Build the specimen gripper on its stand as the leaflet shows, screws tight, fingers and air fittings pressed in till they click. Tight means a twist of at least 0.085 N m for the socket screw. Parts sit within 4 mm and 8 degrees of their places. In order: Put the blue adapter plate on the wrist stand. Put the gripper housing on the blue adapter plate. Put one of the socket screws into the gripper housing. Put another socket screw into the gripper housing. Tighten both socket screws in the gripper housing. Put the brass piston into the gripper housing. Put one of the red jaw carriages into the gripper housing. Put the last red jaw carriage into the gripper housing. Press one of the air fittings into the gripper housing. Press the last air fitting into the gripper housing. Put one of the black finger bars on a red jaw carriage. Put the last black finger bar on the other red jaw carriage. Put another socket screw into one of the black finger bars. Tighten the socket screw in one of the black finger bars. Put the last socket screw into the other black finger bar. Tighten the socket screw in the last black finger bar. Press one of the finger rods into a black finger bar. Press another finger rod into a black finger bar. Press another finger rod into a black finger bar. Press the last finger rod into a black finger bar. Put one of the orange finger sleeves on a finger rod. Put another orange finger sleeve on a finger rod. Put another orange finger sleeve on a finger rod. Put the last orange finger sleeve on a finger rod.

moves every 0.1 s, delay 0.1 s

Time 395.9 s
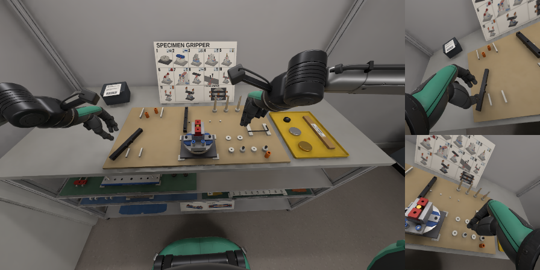C548 R534571327482598501512501599000t507547623i518542623m506544569r490541561l479540556e617515264 L422585327515599504531499405025t515473624i524433626m506433625r490460566l479461559e373540232 E497540

R537491510499468506500i500509502m500500504 L496516500496470505500
R536491510499468506500t506496502i500508502 L496517500495470505500
R536491510499468505500i500508502l500500501 L497517499495470504500
R535492509498469505500i500508502r500500501 L498516499495471504500
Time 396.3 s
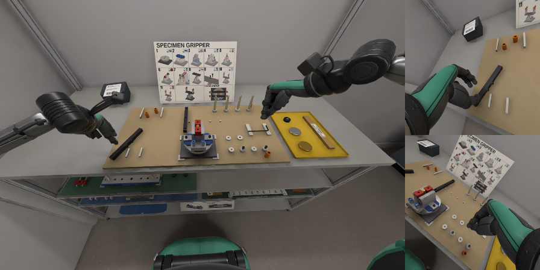C548 R550566331475596490466500594000t507547623i519543623m506544573r490540565l479539559e626526249 L420592327506600505569499428025t515473624i524433626m506433625r490460566l479461559e378552243 E497540

R533492509498470504500i500508502 L498516499495473504500e520520527
R525493507498476504500i500508502 L498515499496481503500
R516494504499483503500t505496502i500508502 L499514499498490502500
R508497501500491501500t505496501i501508501 L499509499499496501500
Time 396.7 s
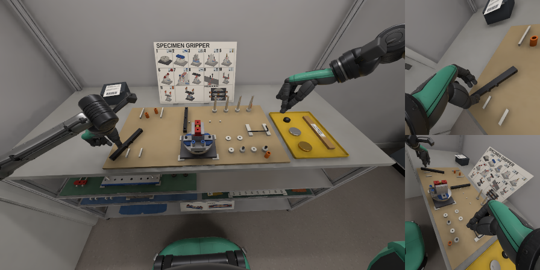C548 R564563335475594478431499572000t508546624i519544623m506544573r490540566l479539559e624525252 L419599326501600500591500458025t515473624i524433626m506433625r490460566l479461559e385561253 E497540

hold
Rt504497501
Rt503501500i501502501m500500499r500500498l500500499
Rm500500497r500500497l501500498 L501501500
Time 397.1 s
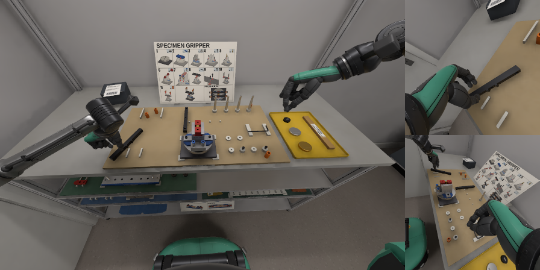C548 R566562335476594476425498567000t509545624i520547623m506544574r490540566l479539559e624525254 L419601326500600500592500461025t515473624i524433626m506433625r490460566l479461559e386562254 E497540

Rm500500497l501500497 L502506501499499500500
Rt503501500m500500497r500500497 L503512502
Rm500500497l500501498 L502514502
Rr499501498 L501512501
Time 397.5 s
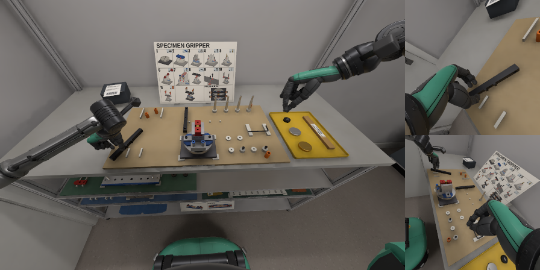C548 R566562335476594476426498567000t509546624i521548624m506544571r491540563l479539557e624525254 L420604327500600499592500462025t515473624i524433626m506433625r490460566l479461559e387564254 E497540

R500499500l500501499 L500507500
hold
hold
Lt500498500i500504500m500503500
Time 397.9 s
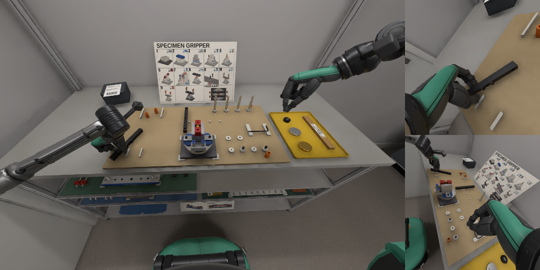C548 R566562335476594476426498567000t509546624i521548624m506544569r490541561l479540555e624525254 L420607327500600499592500462024t515472624i524433626m506433625r490460566l479461559e387565254 E497540

Lt500496500i500506500m500505500
L500500500t500496500i500507499m500505500
Lt500496500i500507499m500505500
Rt502500500 Lt500496500i499506500m500505500
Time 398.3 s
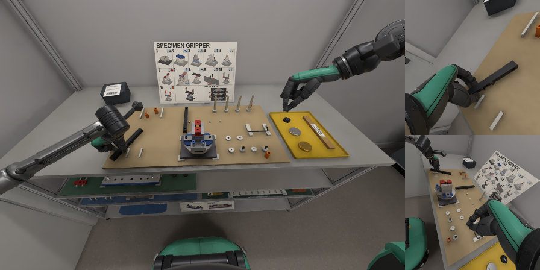C548 R566562335476594476426498567000t509546624i521548624m506544569r490541561l479540555e624525254 L420607327500600499592500462015t515469624i524439625m506438625r490460566l479461559e387565254 E497540

Lt500501500i499500500m500505500
Lt500495499i499503499m500502499
Lt501485495i499507497m499505497r500499498l500499499
Lt502475491i498511496m499509495r500500497l501500497
Lt503474490i498513495m499511494l501500497
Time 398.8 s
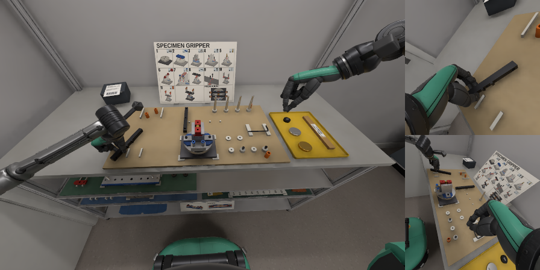C548 R566562335476594476426498567000t509545624i521547623m506544569r490541561l479540555e624525254 L420607327500600499592500462012t515468624i524441625m506441625r490460565l479461559e387565254 E497540

Lr500500497l501500497
Ri501501500 Lr500500497
L500499500l500500498
L500495500r499500497l500500498
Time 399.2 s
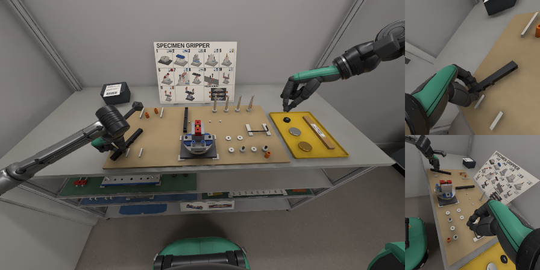C548 R566562335476594476426498567000t509545624i521547623m506544569r490541561l479540555e624525254 L420607327500600499592500462011t515467624i524441625m506441625r491460561l480461555e387565254 E497540

L500491500
L500486500i497513495r500499497l500499498
L500484500
L500488500
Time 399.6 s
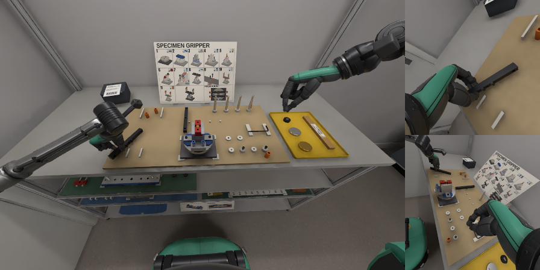C548 R566562335476594476426498567000t509545624i522548623m506544569r490541561l479540555e624525254 L420604327500600499592500462011t515467624i524441625m506441625r490460558l479461553e387564254 E497540

Rt502501500i499500500 Lt502476490m500511495r499499499l500499499
hold
hold
L500489501r500498499l500499499
